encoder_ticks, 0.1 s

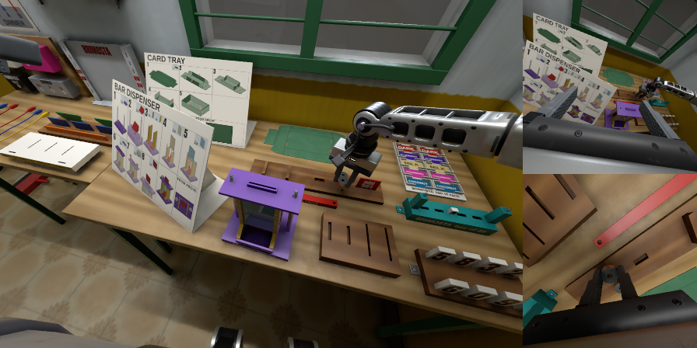R joints 85 31 -107 75 -90 70 -105, 520 -184 70, 0 0 -100, 50 86 0, 27. L joints 17 60 51 137 -79 100 30, 319 315 446, 77 -41 -50, -33 -91 24, 110. Torso joints 435. Base. Camera 118 9 525, 65 8 -75, 12 -99 0
3010,2402,832,2904,1026,2841,856,27,2240,2726,2625,3606,1146,3186,2390,110,435,0,0,2048

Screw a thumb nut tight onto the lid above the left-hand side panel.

3053,2385,838,2972,1035,2876,965,17,2241,2728,2625,3606,1146,3186,2390,110,434,0,0,2048
